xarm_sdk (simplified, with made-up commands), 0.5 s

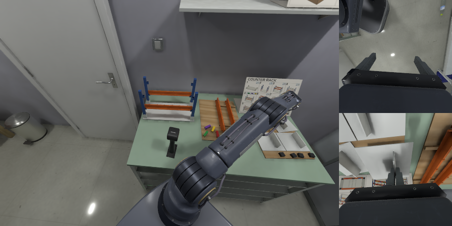R -1 -860 87, 21 -22 -95, 72 69 0, 3. L 89 440 253, 1 0 -100, -34 94 0, 110. Base. Head -45 48. Camera 25 -58 742, 47 -47 -75, -71 -71 0
right.set_servo_cartesian([-1.4, -859.6, 87.2, 179.8, 17.9, 133.5])
right.set_gripper_position(20)
left.set_servo_cartesian([88.9, 440.2, 252.9, -179.9, 0.3, -160.2])
left.set_gripper_position(850)
base.move(0.0, 0.0, 0.0)
head.move(-45.1, 48.3)

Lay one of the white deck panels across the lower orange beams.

right.set_servo_cartesian([64.6, -817.3, 176.8, 179.8, 17.9, 133.0])
right.set_gripper_position(0)
left.set_servo_cartesian([89.2, 440.3, 252.8, -179.8, 0.2, -160.2])
head.move(-44.9, 48.3)
